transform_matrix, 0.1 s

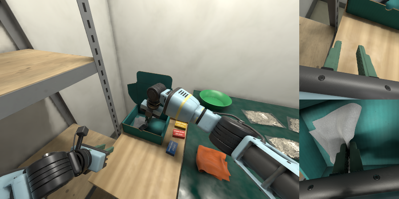R 653 -62 56, 10 19 -98, -50 -84 -22, 5. L 480 129 101, 65 -30 -70, -42 -91 0, 30. Base. Head -8 36. Camera 218 -12 525, 80 -11 -59, -14 -99 0
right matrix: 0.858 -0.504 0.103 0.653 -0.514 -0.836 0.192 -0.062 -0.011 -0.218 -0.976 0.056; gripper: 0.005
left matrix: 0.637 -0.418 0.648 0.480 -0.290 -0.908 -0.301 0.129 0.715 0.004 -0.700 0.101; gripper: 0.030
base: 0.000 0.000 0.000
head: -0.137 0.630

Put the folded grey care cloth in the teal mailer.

right matrix: 0.858 -0.506 0.086 0.649 -0.514 -0.843 0.159 -0.070 -0.008 -0.181 -0.983 0.048; gripper: 0.004
left matrix: 0.637 -0.418 0.648 0.480 -0.290 -0.908 -0.301 0.129 0.715 0.004 -0.699 0.101
